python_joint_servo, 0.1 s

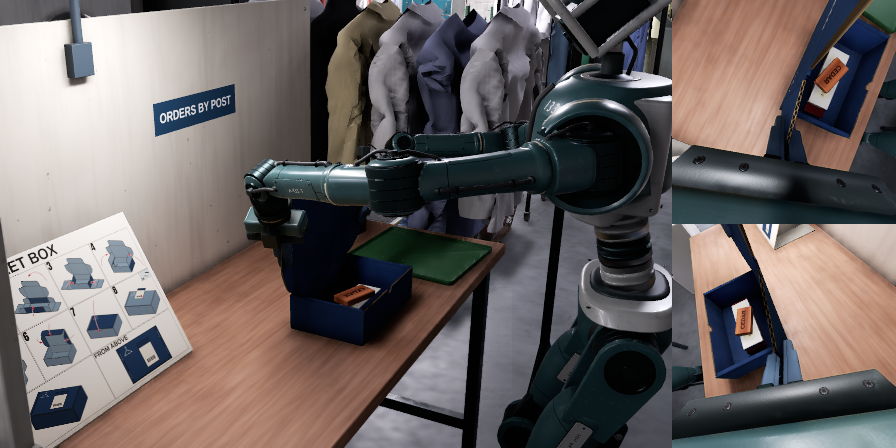R joints 46 49 -53 90 94 -55 -43, 537 -166 154, 28 67 -68, 91 -40 -2, 2. L joints 85 31 -97 60 114 -68 -64, 592 156 167, 1 -43 -90, -100 -5 2, 2. Torso joints 441. Base. Camera 69 1440 738, 29 -90 -34, -95 -31 1
right.servo_j([0.811, 0.846, -0.918, 1.579, 1.635, -0.960, -0.749])
right.gripper.move(0.002)
left.servo_j([1.480, 0.544, -1.689, 1.053, 1.995, -1.184, -1.118])
left.gripper.move(0.002)
torso.move(0.441)
base.move(0.000, 0.000, 0.000)

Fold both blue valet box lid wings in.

right.servo_j([0.777, 0.895, -0.952, 1.729, 1.420, -0.837, -0.414])
right.gripper.move(0.000)
left.servo_j([1.495, 0.613, -1.720, 1.211, 1.927, -1.066, -0.861])
left.gripper.move(0.000)
